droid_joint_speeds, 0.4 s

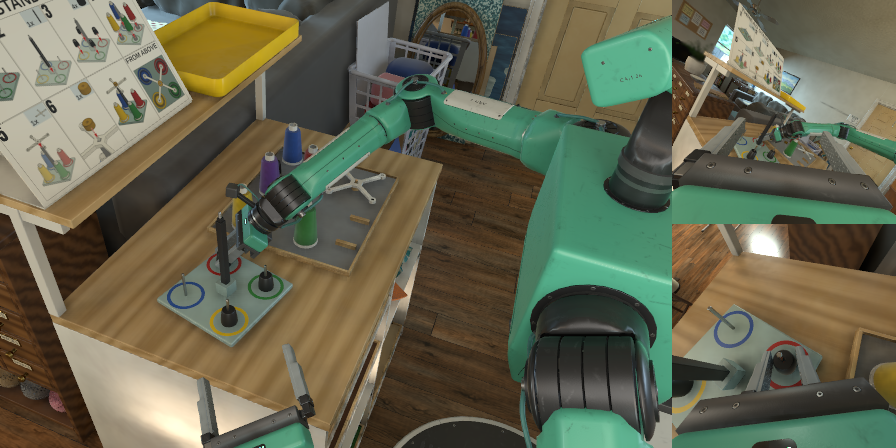R joints 81 30 -104 90 -134 39 53, 727 -65 36, 59 34 -73, 50 -87 1, 34. L joints -27 55 18 128 -25 29 -70, 464 305 249, 62 -76 20, -77 -53 36, 110. Torso joints 592. Base. Camera 243 677 865, 23 -73 -64, -93 -35 7

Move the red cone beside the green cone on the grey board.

[0.02, 0.03, 0.01, 0.07, -0.01, 0.03, 0.01, 0.61, 0.00, 0.00, 0.00, 0.00, 0.00, 0.00, 0.00, 0.00, 0.000, 0.000, 0.000, 0.000]
